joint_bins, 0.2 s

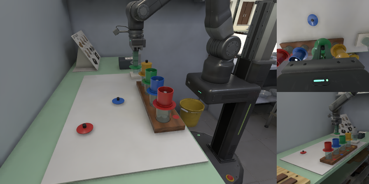R joints -8 30 94 0 56 8, 513 -2 192, 1 0 -100, 1 -100 0, 12. Torso joints 481. Base. Camera 620 716 409, -15 -87 -46, -99 16 1

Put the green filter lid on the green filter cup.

118 110 148 128 127 138 6 128 128 128 128
